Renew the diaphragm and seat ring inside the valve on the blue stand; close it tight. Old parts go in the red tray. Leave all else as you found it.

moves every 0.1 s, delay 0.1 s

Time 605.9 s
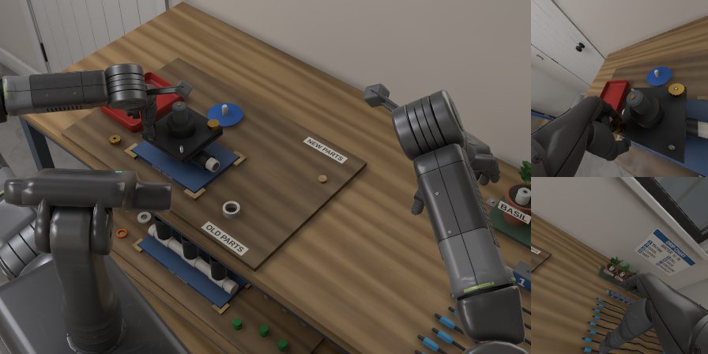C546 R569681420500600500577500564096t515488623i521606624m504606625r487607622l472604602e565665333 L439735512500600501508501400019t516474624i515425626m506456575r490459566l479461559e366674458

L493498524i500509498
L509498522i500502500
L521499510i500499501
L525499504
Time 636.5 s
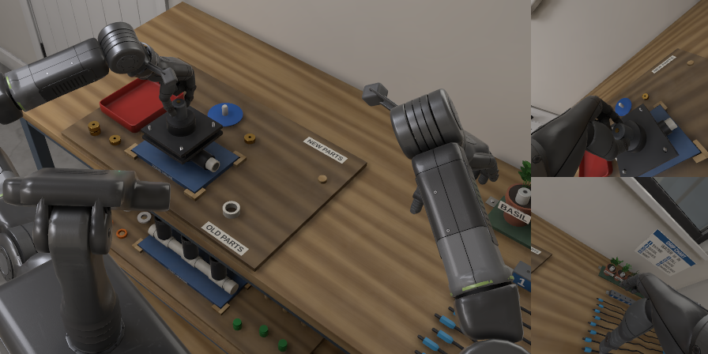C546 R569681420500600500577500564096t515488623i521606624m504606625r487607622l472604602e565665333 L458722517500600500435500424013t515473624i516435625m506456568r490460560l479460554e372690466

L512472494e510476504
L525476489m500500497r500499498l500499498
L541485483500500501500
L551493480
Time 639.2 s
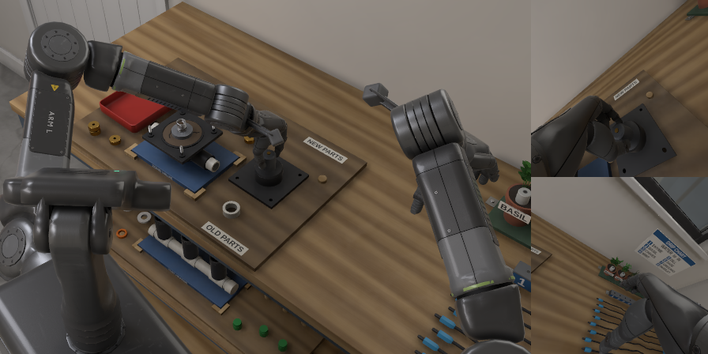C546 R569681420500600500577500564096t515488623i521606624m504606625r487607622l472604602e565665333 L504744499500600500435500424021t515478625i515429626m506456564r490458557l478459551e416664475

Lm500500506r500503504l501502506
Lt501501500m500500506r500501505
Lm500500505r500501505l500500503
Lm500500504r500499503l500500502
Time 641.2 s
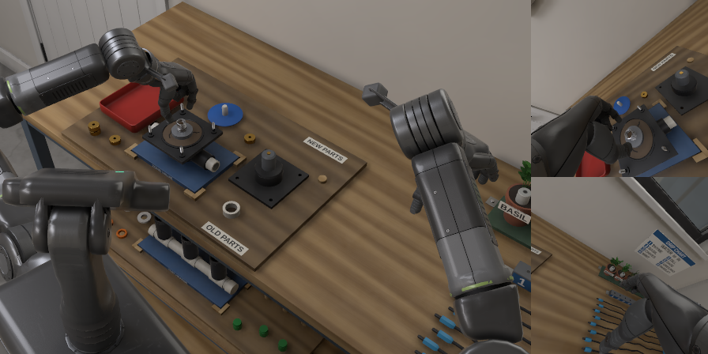C546 R569681420500600500577500564096t515488623i521606624m504606625r487607622l472604602e565665333 L457727517500600500435500424026t515482625i515425626m506456574r490460566l478460559e371693466

hold
L500508499
L500517499
L500521499
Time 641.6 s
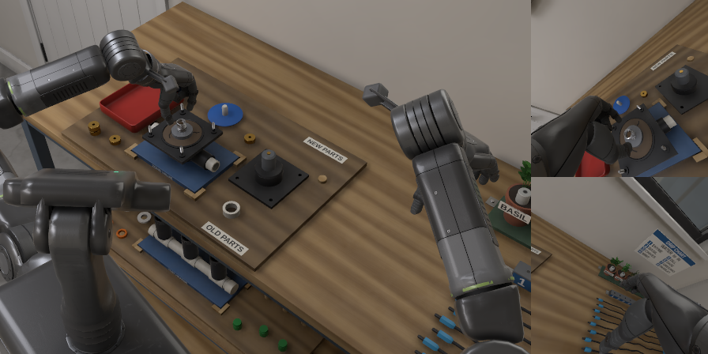C546 R569681420500600500577500564096t515488623i521606624m504606625r487607622l472604602e565665333 L457729517500600500435500424026t515482625i515425626m506456574r490460566l478460559e371693466

L500515499
L500508499
L500502498
hold
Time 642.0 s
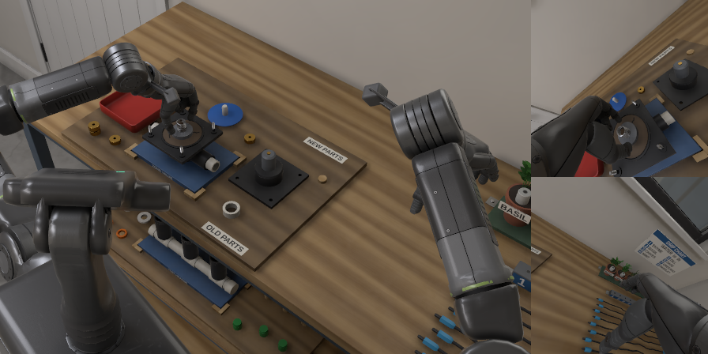C546 R569681420500600500577500564096t515488623i521606624m504606625r487607622l472604602e565665333 L457735517500600500435500424026t515482625i515425626m506456574r490460566l478460559e370695466

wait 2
Lt500495500i500506500
hold
Lt500495500i500507500
Lt500495500i500507500
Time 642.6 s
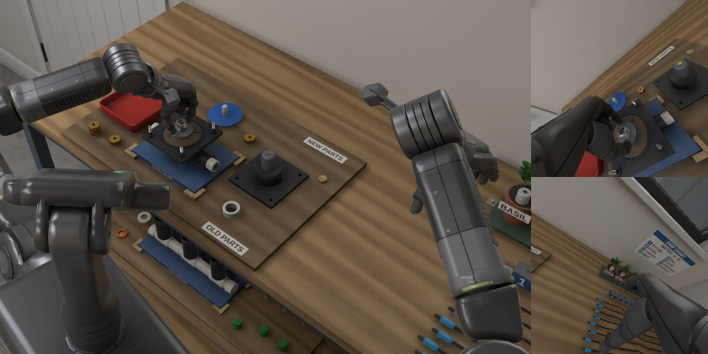C546 R569681420500600500577500564096t515488623i521606624m504606625r487607622l472604602e565665333 L457735517500600500435500424020t516477625i515430626m506456574r490460566l478460559e370696466

Li500507500
Lt499495500i500507500
Lt499495500i500507500
Lt500495500i501507500
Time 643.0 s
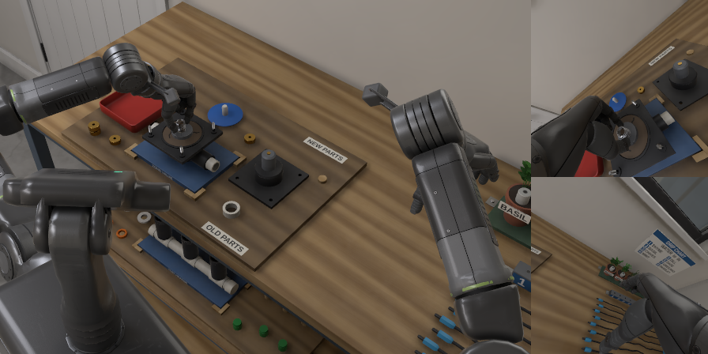C546 R569681420500600500577500564096t515488623i521606624m504606625r487607622l472604602e565665333 L457735517500600500435500424010t515472625i515439626m506456574r490460566l478460559e370696466

Lt501497499i501505498
Lt501493498i502509497m500500498r500500498l501500499
Lt501490497i501510496m500500497r500500497l501500497
Li501509497m500500497r500500497
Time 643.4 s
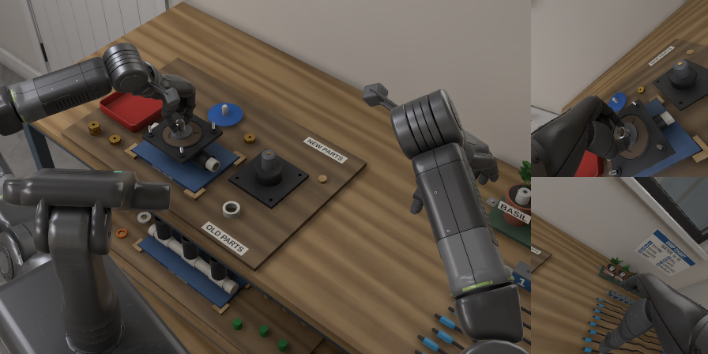C546 R569681420500600500577500564096t515488623i521606624m504606625r487607622l472604602e565665333 L457735517500600500435500424009t515472625i516440626m506456573r490460565l479460559e370696466

L500493499m500500497r500500497l500500497
L500483499t500494499i501506499m500500497r500500497
L506477502t500495499m500500497r500500497l500500498
L516480506r500499498l500499499
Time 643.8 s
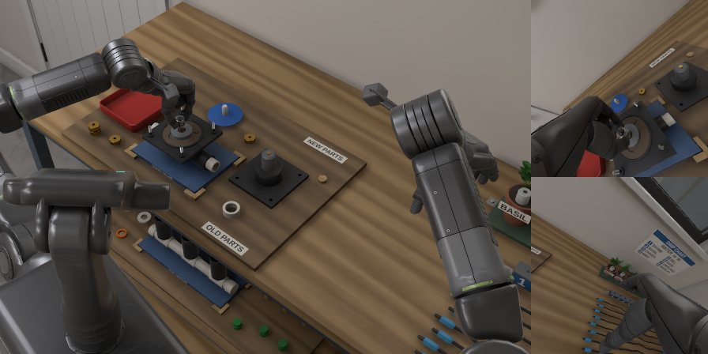C546 R569681420500600500577500564096t515488623i521606624m504606625r487607622l472604602e565665333 L458730517500600500435500424009t515472625i516440626m507456568r490460561l479460555e371693466

L530487512t500494499i501506498e528447511
L543495519e544444514
L552503522e557452516
L554510524t501492498i501507498e563467516
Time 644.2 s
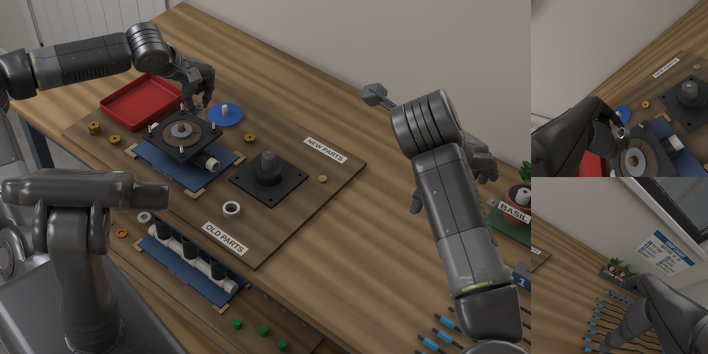C546 R569681420500600500577500564096t515488623i521606624m504606625r487607622l472604602e565665333 L473728524499600500435499424009t515472625i516440626m507456568r490459560l479459554e387672471

L553515523t501491498i501508498m500500499l500500499
L551520522i501509497m500500498r500499499
L548526520t501490498i501510497m500500497r500499498l500500498
L545533519l500499498
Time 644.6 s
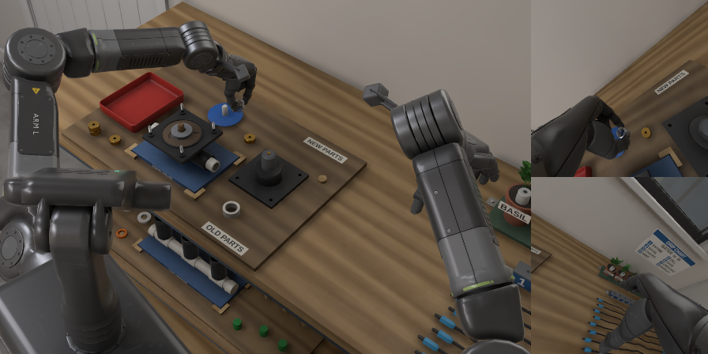C546 R569681420500600500577500564096t515488623i521606624m504606625r487607622l472604602e565665333 L494736533499600499435499424009t515472625i516441626m507456566r490458559l478459553e412667477

L535538516m500499498r499499498
L524541511m500499498r499499498l500499499
L512536506
L503526502
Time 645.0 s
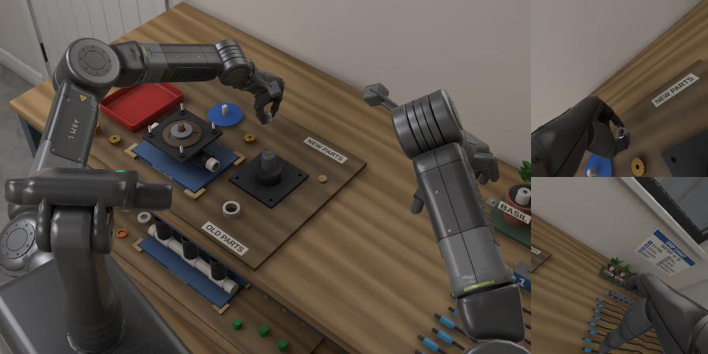C546 R569681420500600500577500564096t515488623i521606624m504606625r487607622l472604602e565665333 L504750538499600500435499424009t515471625i516441626m507455564r490457557l478458552e425674479

L500513500t501492498i501509497
Lt501494498i501506498m500501501r500500501l501501501
L499500498m500501503r500501502l501501502
Lm500501503r500501502
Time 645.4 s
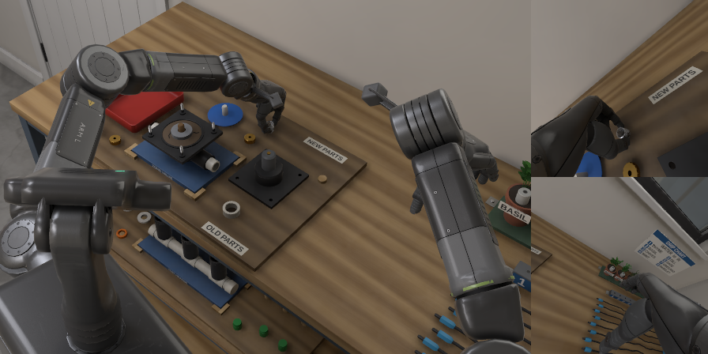C546 R569681420500600500577500564096t515488623i521606624m504606625r487607622l472604602e565665333 L505755539500600500435500424009t515472624i516440626m507456564r490458558l478459552e428677479

Lt500494499m500500503r500501502l500501502
Lt500496499i501504499m500500501r500500501
L500498499500499500500t500498500i500502500m500500499r500500499l500500499
L500499499500498500500t500501500i500499500
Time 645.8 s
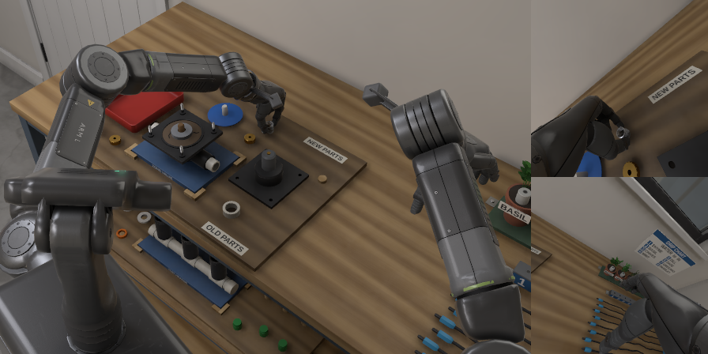C546 R569681420500600500577500564096t515488623i521606624m504606625r487607622l472604602e565665333 L505755539500600500436500423010t515472624i516440626m507456566r490459559l478460554e428677479

L500499499t500501500i500499500
Lt500502500i499498500
Lt500502500i499497500
L500497498t500505500i499493500m500500501r500500501l501500501
